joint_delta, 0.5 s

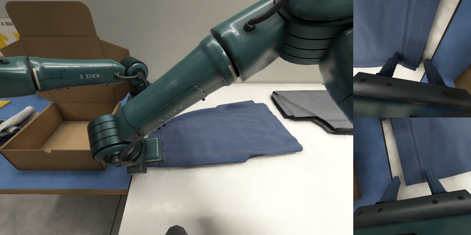R joints 123 -13 -117 102 -88 69 107, 394 73 823, 47 -15 -87, 1 -98 18, 59. L joints 102 24 -108 81 -76 67 -127, 551 78 820, 12 -17 -98, 1 98 -17, 59. Torso joints 245. Base. Head 0 38. Camera 116 0 1186, 79 0 -61, 0 -100 0

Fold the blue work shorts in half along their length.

R496498495501494495505489 L497498498499496497501491 B500500500 E500501
